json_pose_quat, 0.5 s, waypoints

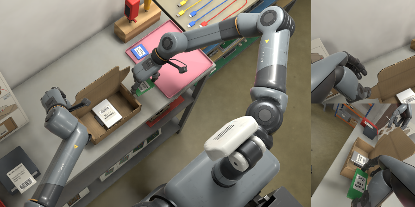R 488 -160 95, -1 0 -100, 23 97 0, 48, tips 17 5 123, 28 95 124, 6 45 64, -14 43 56. L 565 127 204, 0 -34 -94, -100 -1 0, 29, tips 16 -24 123, 26 -70 125, 6 -70 124, -13 -41 67. Camera 49 386 1544, 22 -33 -92, -66 -74 11
{"right": {"position": [0.488, -0.160, 0.095], "rotation": [0.003, -0.114, -0.993, 0.001], "gripper": 0.048, "thumb": [0.017, 0.005, 0.123], "index": [0.028, 0.095, 0.124], "middle": [0.006, 0.045, 0.064], "ring": [-0.014, 0.043, 0.056]}, "left": {"position": [0.565, 0.127, 0.204], "rotation": [0.123, 0.700, -0.693, 0.123], "gripper": 0.029, "thumb": [0.016, -0.024, 0.123], "index": [0.026, -0.070, 0.125], "middle": [0.006, -0.070, 0.124], "ring": [-0.013, -0.041, 0.067]}}

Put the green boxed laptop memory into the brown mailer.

{"right": {"position": [0.497, -0.025, 0.090], "rotation": [0.000, -0.063, -0.998, 0.004], "gripper": 0.033, "thumb": [0.019, 0.025, 0.121], "index": [0.026, 0.071, 0.124], "ring": [-0.013, 0.042, 0.057]}, "left": {"gripper": 0.030, "thumb": [0.016, -0.024, 0.124]}}
